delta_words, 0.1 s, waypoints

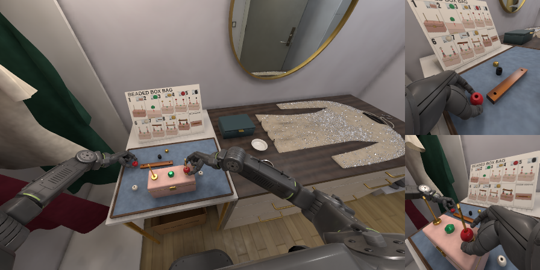R -58 491 297, -69 64 -33, -43 0 90, 22, tips 13 16 104, 13 64 105, 6 37 62, -8 34 55, -18 33 50. L -350 595 389, 57 82 -9, -16 0 -99, 13, tips 13 -20 104, 13 -54 105, 6 -38 53, -9 -34 48, -18 -34 43. Base. Camera 1463, 0 71 71, 100 0 0

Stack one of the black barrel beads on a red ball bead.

R right 17 down 2 away 20 tipaway 0 close 2t500503500i500497500m500500500r500500500l500500500 L right 15 up 33 near 16 ccw 6 close 13t501488497i502511497m500501502r500500500l500500500 B500500500
